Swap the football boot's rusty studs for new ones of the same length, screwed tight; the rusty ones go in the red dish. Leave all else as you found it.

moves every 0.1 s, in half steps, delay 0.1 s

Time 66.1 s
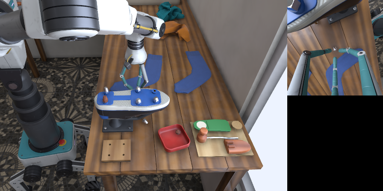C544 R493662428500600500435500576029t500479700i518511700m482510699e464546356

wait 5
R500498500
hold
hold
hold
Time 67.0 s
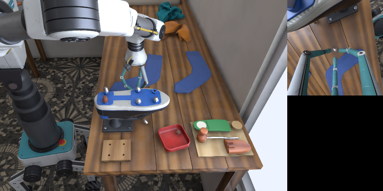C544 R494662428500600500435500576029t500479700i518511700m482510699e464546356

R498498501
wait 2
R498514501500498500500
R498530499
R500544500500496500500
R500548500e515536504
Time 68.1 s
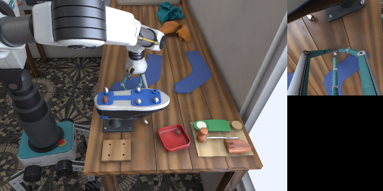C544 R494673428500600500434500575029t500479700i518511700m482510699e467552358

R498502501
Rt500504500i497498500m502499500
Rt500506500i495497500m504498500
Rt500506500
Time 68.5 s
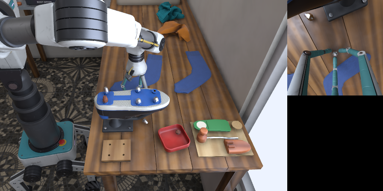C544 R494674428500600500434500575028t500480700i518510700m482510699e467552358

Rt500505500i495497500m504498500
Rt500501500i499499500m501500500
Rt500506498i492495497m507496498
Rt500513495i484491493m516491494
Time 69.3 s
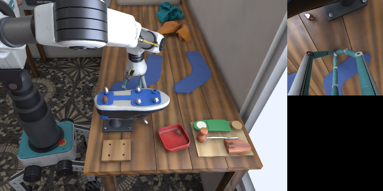C544 R494674428500600500434500575011t500489698i510506699m489507699e467552358

Ri480488491m520488491
hold
Ri479487490m521487490
Rt500517494i477486490m523486490
R498480501501492498500
R498448499500480494500i476486489m524486489
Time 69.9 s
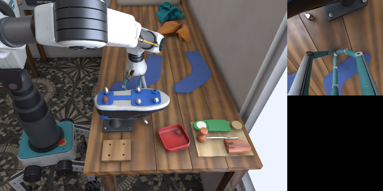C544 R494674428500600500434500575011t500489698i510506699m489507699e467552358

R501420498498460483500i477487490m523486490
R504410495498438468500t500516494i478487490m522487490
R506414491495420457500t500515494i479487490m521487490e452450454
R508424488490412452500e450454453
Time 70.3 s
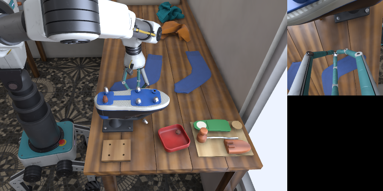C544 R495663427509600501421506560011t500489698i510506699m489507699e463546354

R510432486483410450500e453458460
R510438486474410450500t500517494i477487489m523486489e459472460
R512442485466408451500i476486489m524486489e464488455
R513444483459406454500t500518493i475486488
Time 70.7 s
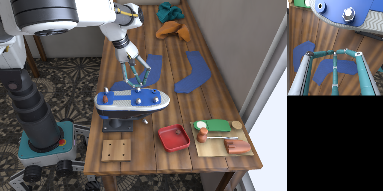C544 R499651425535593504407535512011t500489698i510506699m489507699e455538347

R514448479450404455500
R516450479443400460500t500517494i476486489
R516452478435398466500e459472474
R518454474426398474500e460484464
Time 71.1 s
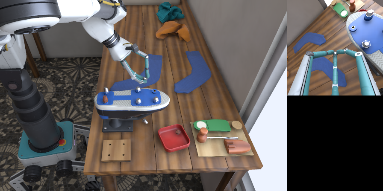C544 R503641421557582508435551444011t500489698i510506699m489507699e447532342

R517458469422398481500e457482468
R518460465420396489500
R517462467424398498500
R517466469428404507500
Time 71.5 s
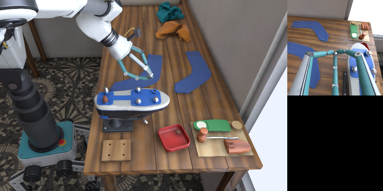C544 R506635416561579508481525405011t500489698i510506699m489507699e441529339

R517470469434408513500
R516474471441412519500e480508474
R514478471448414523500t500516494i477487489m523486489e493524471
R515482469453414529500e506536471
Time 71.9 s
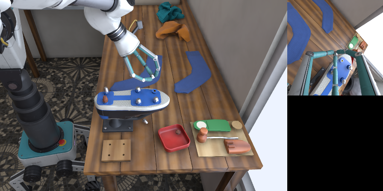C544 R509630411552585507534487407011t500489698i510506699m489507699e435525337

R515482469458412534500
R513484468463410538500t500517494i475486489m524485489
R513486468468410543500
R512488470473410545500
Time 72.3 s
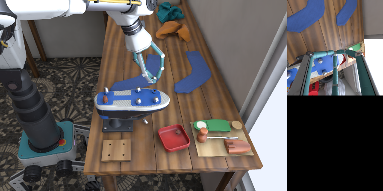C544 R510628405531595504577477440011t500489698i510506699m489507699e437530334

R511492474480410544500
R508502479488424536500t500516494i477487489m524487489
R503516488494444523500
R500518494497468512500
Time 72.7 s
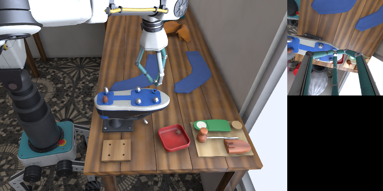C544 R511628399503600501600497492011t500489698i510506699m489507699e446536338

hold
R498502501498494499500
hold
hold
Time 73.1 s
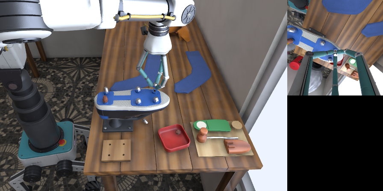C544 R511630398499600500600501502011t500489698i510506699m489507699e447537339

hold
hold
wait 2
R498510501
R498520501
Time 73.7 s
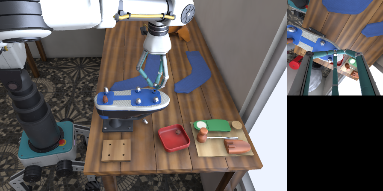C544 R511631398500600500600500503011t500489698i510506699m489507699e447537339

R498522501
R498516501
R498510501
R498506501
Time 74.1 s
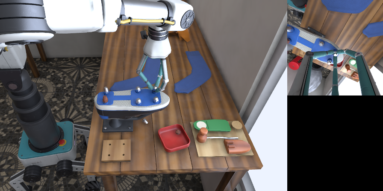C544 R511634398500600500600500502011t500489698i510506699m489507699e448538339

hold
hold
hold
R498498499502516501500
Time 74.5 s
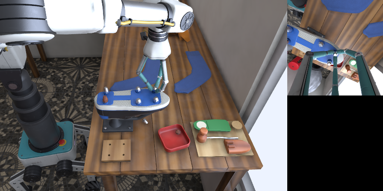C544 R511635398500600500600500502011t500489698i510506699m489507698e448538339

R498498499500534500500
R498498499500558500500
R498496499500578500500
R498498499500602500500t500517494i475487488m523485489e498488508
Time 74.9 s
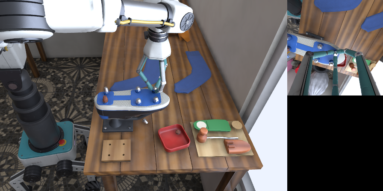C544 R511635398500600500597500474011t500489698i511505699m490507698e448536340

R498498501500622500500
R498496501500634500500
R498496501500638500500e496478515
R496498499500640500500t500516494i475489489m522486489e498492506
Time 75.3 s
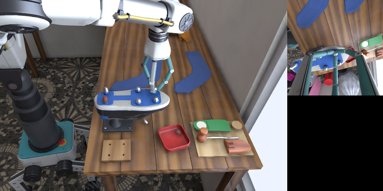C544 R511635398500600500562501422011t500488699i511505699m490507698e447533341

R496498501500640500500e501498504
R496498501500640500500t500516495i476490489m521486490e502504499
R496496501498640499500i475489489e503508497
R496496501500640500500e503508497
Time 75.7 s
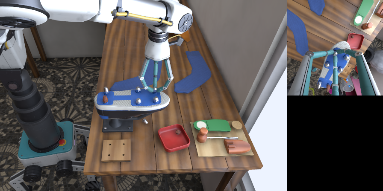C544 R511635398500600501486501401011t500488699i511505699m490507698e447531343

R496498501500640500500e503508497
R496496501500640500500t500515495i477491490m519487491e502502501
R496496501500640500500i478492491m518488492e504506499
R498496501500640500500t500514495i479492491e504502501
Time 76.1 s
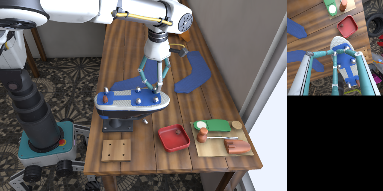C544 R511635398500600500418500443011t500488699i510505699m489506698e447532342

R498496501500640500500m518489492e504506499
R498496501500640500500i480492492e504504501
R497496503500640500500e505510497
R497496503500642500500
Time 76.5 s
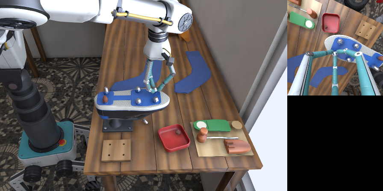C544 R511635398500600500405500531011t500488699i510505699m489506698e447532342

R498496501500642500500i479491491e503508497
R498496501500640500500
R498496501500640500500e504512493
R498496501500640500500
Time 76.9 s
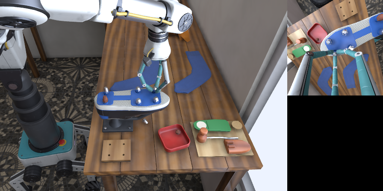C544 R511635398500600500449500586011t500488699i510506699m489506699e447531343

R498496501500640500500t500515495i479490491m519487491e504510495
R498496501500640500500e502502501
R498496501500634500500
R498496501500596500500
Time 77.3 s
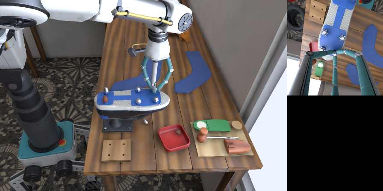C544 R511635398500600500528500596011t500488699i510506699m489506698e447531343

hold
hold
Rt500514495i480491491m519488491
hold
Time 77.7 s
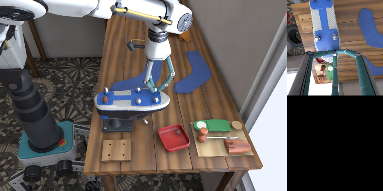C544 R511635398500600500556500583011t500488699i510506699m489506698e446529345

hold
R498494501
R498492501i479490491m519487491
hold
R498492501
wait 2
Rt500507498i489495496m510494496
R498492501500492500500t500501500i499500500m500500501
R498494501500454500500t500499500i501500500m499500500
R498496501500410500500t500499500i501501500m499500500e508532477
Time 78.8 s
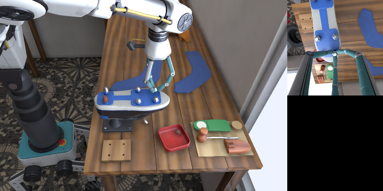C544 R511634398500600500554500584014t500487699i512506700m488507700e446529345

R498498501500380500500t500498499i501501499m499501499
R498500501500366500500t500498499i502501499m498502499
R498500501500362500500t500493500i507503500m494504500
R498498501501360498500m494504500e506536477
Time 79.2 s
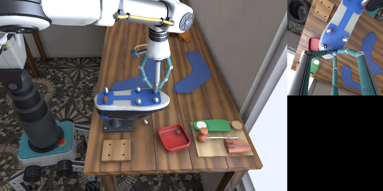C544 R511634398500600500489500599020t500484699i514508699m485508699e447533341

R496498501501362498500m497502501
R498498501501362498500i501501500e508538479
R496498501500362500500
R497498503500360500500
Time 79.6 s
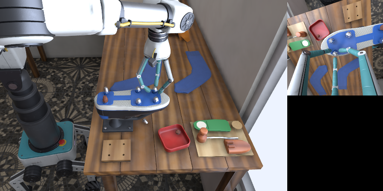C544 R511635398500600501415500552031t500478699i519511699m481511700e448540337

R498498501498360499500e506530485
R498496501501360498500
R498496501500362500500
R498496501500362500500
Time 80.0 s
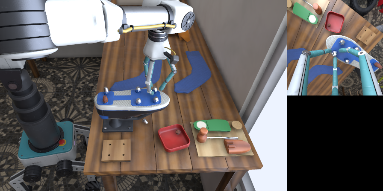C544 R511635398500600500404500473031t500478699i519511699m481511700e449544335

R498498501500362500500e505528489
R498498501501360498500
R498498501501360498500
R498496501501360498500e506524493
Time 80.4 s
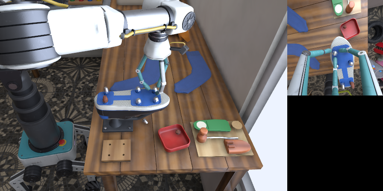C544 R511635398500600500453500411031t500478699i519511699m481511700e450547334

R498496501500362500500
R498498501500362500500
R498498501500360500500e504522493
R498498501500360500500
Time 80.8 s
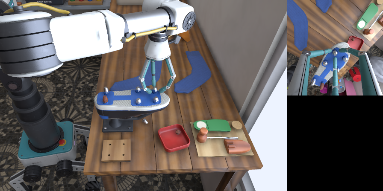C544 R511635398500600500532500405031t500478699i519511699m481511700e450550333

R497496503500360500500
R498496501500362500500
R498496501501362498500e499502498
R498498501501368498500t500502500i498499500m503498500
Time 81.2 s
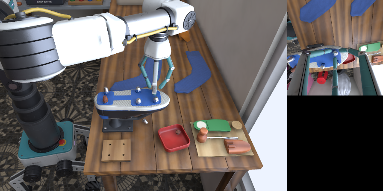C544 R511634398500600500586500450031t500478699i519511699m481511700e451551333

R498498501500406500500t500504500i496498500m504497500
Rt500504500i496498500m505497500
R498498501500484500500t500504500i496498500m505498500
R498498501500506500500t500504500i496498500m504498500
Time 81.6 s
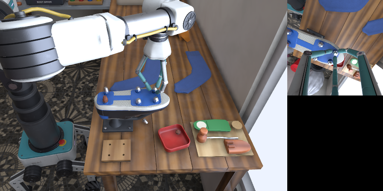C544 R511635398500600500600500498021t500483699i515509699m486508700e451551333

R498498501500548500500t500504500i496498500
R498496501500590500500t500503499i496497498m505497498e499496502
R497496503500622500500t500508497i488493495m512493495
R497496503500634500500t500514494i481490491m520488491
